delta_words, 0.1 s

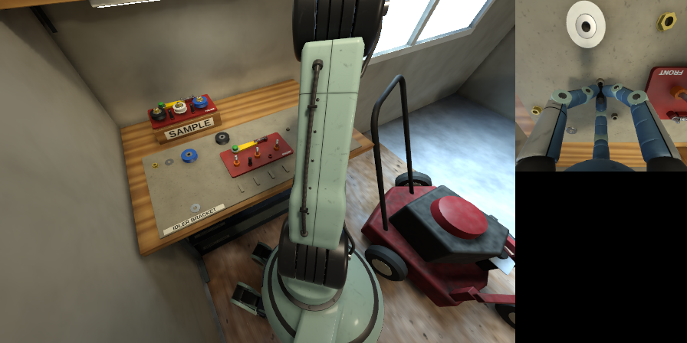R 205 519 581, 0 100 0, -100 0 3, 6, tips 0 -12 146, 9 5 146, -10 6 146. Base. Camera 574, 0 80 60, 100 0 0

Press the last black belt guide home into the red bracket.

R left 17 up 28 near 11 close 6t500514492i482490488m519490487 B500500500
